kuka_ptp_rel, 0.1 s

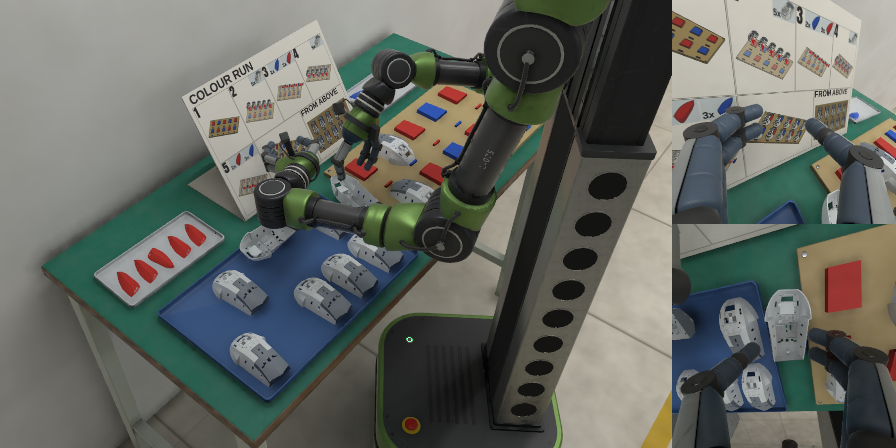R joints -14 -32 134 24 -62 141, 323 -118 96, 12 3 -99, -66 -74 -10, 53, tips 0 -35 145, 12 34 147, -12 35 146. L joints -20 5 78 86 -91 11, 470 -146 127, 31 -92 -25, -92 -36 18, 47, tips 0 33 146, 12 -31 147, -12 -31 146. Torso joints 680. Base. Camera 292 1016 1050, 4 -71 -70, -100 -6 0

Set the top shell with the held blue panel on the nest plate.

R: PTP_REL {A1 -1.30, A2 -0.97, A3 -1.25, A4 -0.37, A5 2.98, A6 1.22}
R: GRIP(67.7)
L: GRIP(46.8)
